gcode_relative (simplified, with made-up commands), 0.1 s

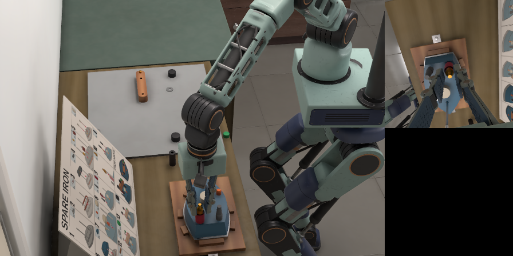R 387 463 898, 0 0 -100, 98 21 0, 22. Base. Camera 420 1418 1988, -1 -75 -66, -100 1 1

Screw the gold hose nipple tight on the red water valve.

G91 G1 X0.0 Y0.0 Z0.0 A0.0 B0.0 C0.0 S8.6
